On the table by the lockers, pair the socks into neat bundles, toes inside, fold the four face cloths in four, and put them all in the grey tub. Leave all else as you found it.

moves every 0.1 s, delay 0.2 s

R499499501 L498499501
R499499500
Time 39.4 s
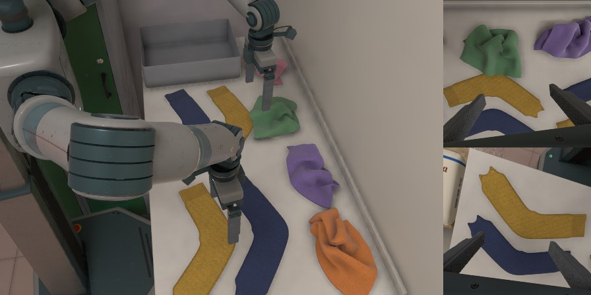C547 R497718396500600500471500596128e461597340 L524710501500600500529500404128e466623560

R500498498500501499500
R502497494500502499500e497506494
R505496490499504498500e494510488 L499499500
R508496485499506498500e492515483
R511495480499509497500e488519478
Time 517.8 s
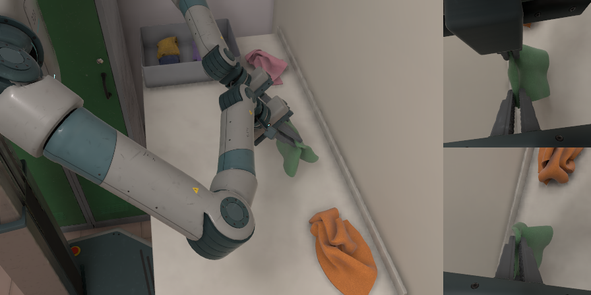C547 R548713454563574523429567478009e494660354 L542713474569572493429567478010e460637551

R501507500501500497500 L501508502501499497500
R502517501502500494500 L502517503502499494500
R500529500503500490500 L500529502504499490500e492531491
R495537499504500487500 L495536500504499487500e488540488
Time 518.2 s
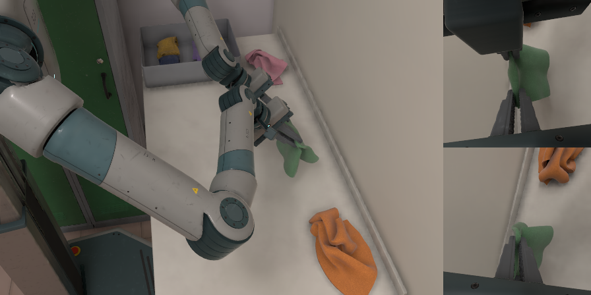C547 R549714454563574524430568478009e493660354 L543714474570571493429568479010e460638551

R484539495504500486500 L484539496505500487500
R472537491504500487500 L472538492504500488500
R463534488503500490500 L464533489503500490500
R459531486503500493500e470525486 L459530488502499492500
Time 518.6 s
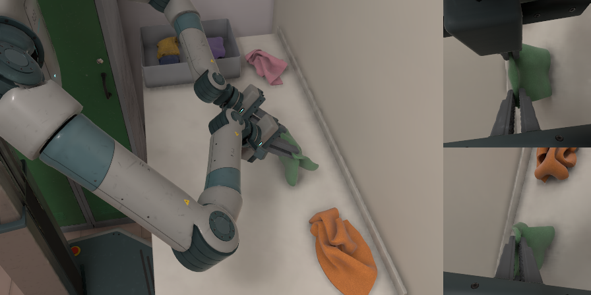C547 R547726454572564526439577481009e487669353 L541726474579562496439577482010e456649548

R459528486502500495500e473520487 L458528487
R459526485e475518488 L458526487501499497500
R458526485500500498500e475516488 L458525486
R457525485 L457525487
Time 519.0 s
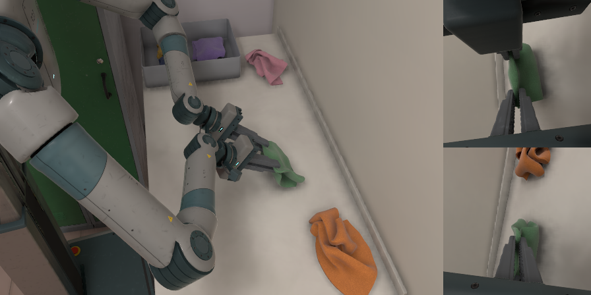C547 R532737449577557528445582483009e474679348 L526737469583555497445582484010e448665545

R457524485500500500500 L457524487500500500500e483523492
R457523485 L457523487499500501500e484522492
R460520486499500501500 L459520487499500502500e486519492
R464517488 L463517489e487517493
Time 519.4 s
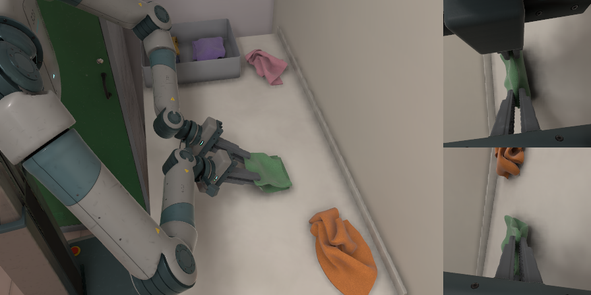C547 R520744445577557528446582483009e468683345 L514744465584555497446582484010e443672543

R471513490499500502500 L471513492500499502500
R478509493 L478510494
R487505495 L486505496
hold
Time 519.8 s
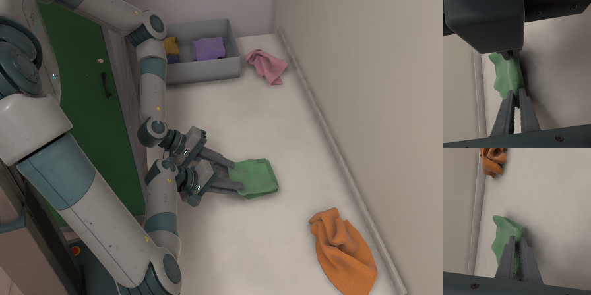C547 R509750442576558528444581483009e461687342 L503750462582557497444581483010e438677541

hold
hold
hold
R499498500499500500516 L500497502500500500514
R500496500 L500495502
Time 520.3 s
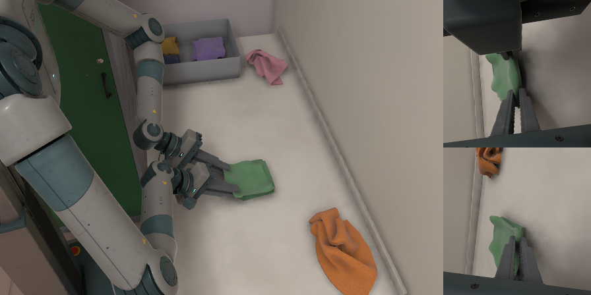C547 R506751441576559528444581483009e459687341 L500751461582557497444581483010e437679540

hold
hold
hold
hold
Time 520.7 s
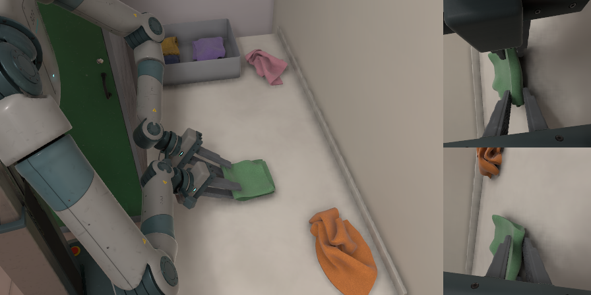C547 R507750441576559527444581482025e460687341 L500750461582557497443581483024e437679541

hold
R480496494500500501500 L481496494499500501500
R465492487500500502505 L465493489499500502506e492508498
R468487481501501504500 L464488488499498504500e495506495
R484480477502501507506 L476483491500495507505
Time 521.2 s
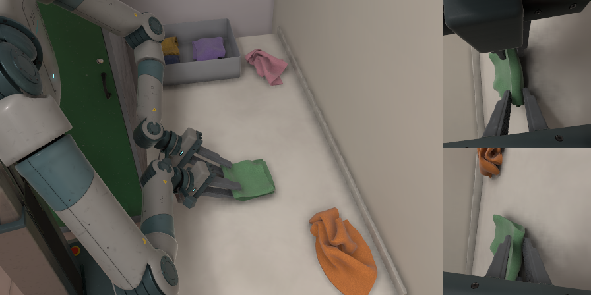C547 R506750441576559527443580482025e459687341 L499750461582557497443581483024e437679541

R502474468503501511500e515467464 L489478494501490511500
R513469459503501514504e521453454 L497475495502487514506
R517467454503501516500e522444449 L499474496501486515500
R517467453501500515500e519440451 L499475497500486515503
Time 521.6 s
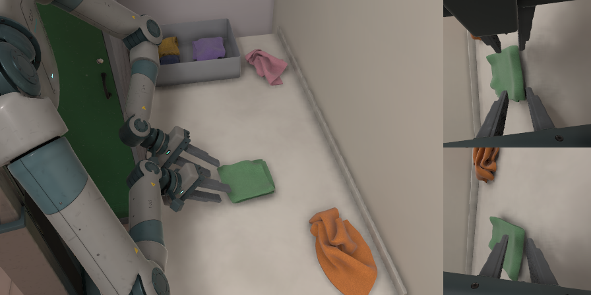C547 R498744433572564528438577484036e458683332 L490745458578563501439576480035e436680539

R519469457499499514500e518440458 L500477500498486514500
R523471462497498513500e518442466 L502479504496486512503
R530473468497498513500e518445474 L507482508494486510500
R537475471496499512500e519448480 L512484511492485509503
